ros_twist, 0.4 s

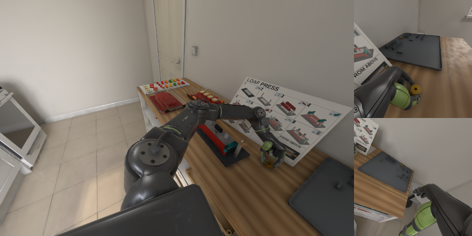R 281 -286 365, 0 0 -100, 100 0 0, 96, tips 15 -12 123, 21 106 124, 4 106 125, -12 107 122, -28 104 102. L 533 229 23, -41 -40 -82, -71 70 1, 13, tips 15 -28 124, 15 -67 125, 6 -45 63, -10 -42 56, -22 -42 51. Base. Head 71 37. Camera 50 82 499, 26 75 -61, 94 -33 0

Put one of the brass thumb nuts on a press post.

right_twist: {linear: {x: 0.000, y: 0.000, z: 0.000}, angular: {x: 0.00, y: 0.00, z: 0.00}}
right_gripper: {position: 0.096}
right_thumb: {thumb_x: 0.000, thumb_y: 0.000, thumb_z: 0.000}
right_index: {index_x: 0.000, index_y: 0.000, index_z: 0.000}
right_middle: {middle_x: 0.000, middle_y: 0.000, middle_z: 0.000}
right_ring: {ring_x: 0.000, ring_y: 0.000, ring_z: 0.000}
right_little: {little_x: 0.000, little_y: 0.000, little_z: 0.000}
left_twist: {linear: {x: 0.001, y: 0.000, z: -0.004}, angular: {x: -0.08, y: 0.10, z: 0.00}}
left_gripper: {position: 0.000}
left_thumb: {thumb_x: -0.003, thumb_y: 0.000, thumb_z: -0.001}
left_index: {index_x: 0.000, index_y: 0.000, index_z: 0.000}
left_middle: {middle_x: 0.000, middle_y: 0.000, middle_z: 0.000}
left_ring: {ring_x: 0.000, ring_y: 0.000, ring_z: 0.000}
left_little: {little_x: 0.000, little_y: 0.000, little_z: 0.000}
cmd_vel: {linear: {x: 0.000, y: 0.000}, angular: {z: 0.000}}
head: {pan: 0.00, tilt: 0.00}
